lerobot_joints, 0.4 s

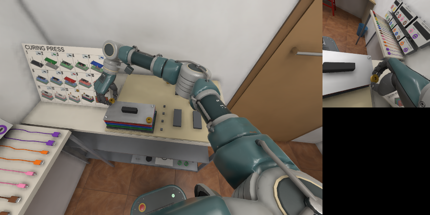R joints 78 11 -76 60 108 -83 -74, 564 89 108, 1 -2 -100, -50 87 -3, 19, tips 14 31 124, 24 65 125, 6 65 125, -9 41 57, -21 41 52. Torso joints 607. Base. Head -17 53. Camera 126 -23 569, 57 -17 -80, -29 -96 0
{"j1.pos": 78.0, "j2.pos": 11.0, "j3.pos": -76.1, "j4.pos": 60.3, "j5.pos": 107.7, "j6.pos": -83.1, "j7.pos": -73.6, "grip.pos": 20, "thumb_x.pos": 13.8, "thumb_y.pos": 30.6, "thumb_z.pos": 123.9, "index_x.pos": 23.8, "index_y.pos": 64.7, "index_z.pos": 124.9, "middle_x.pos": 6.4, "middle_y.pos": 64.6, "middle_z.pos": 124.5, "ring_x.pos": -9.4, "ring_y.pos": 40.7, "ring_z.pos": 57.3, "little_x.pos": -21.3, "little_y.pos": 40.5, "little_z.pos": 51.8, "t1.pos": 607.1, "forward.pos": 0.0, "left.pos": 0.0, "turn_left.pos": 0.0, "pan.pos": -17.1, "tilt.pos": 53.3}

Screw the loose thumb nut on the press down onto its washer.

{"j1.pos": 76.9, "j2.pos": 23.9, "j3.pos": -80.1, "j4.pos": 87.0, "j5.pos": 85.3, "j6.pos": -57.5, "j7.pos": -14.7, "grip.pos": 4, "thumb_x.pos": 17.2, "thumb_y.pos": 42.7, "thumb_z.pos": 119.9, "index_x.pos": 22.4, "index_y.pos": 57.4, "index_z.pos": 123.0, "middle_x.pos": 6.2, "middle_y.pos": 58.6, "middle_z.pos": 122.2, "ring_x.pos": -10.4, "ring_y.pos": 41.7, "ring_z.pos": 56.3, "little_x.pos": -21.0, "little_y.pos": 40.7, "little_z.pos": 51.5, "t1.pos": 607.1, "forward.pos": 0.0, "left.pos": 0.0, "turn_left.pos": 0.0, "pan.pos": -17.0, "tilt.pos": 53.3}
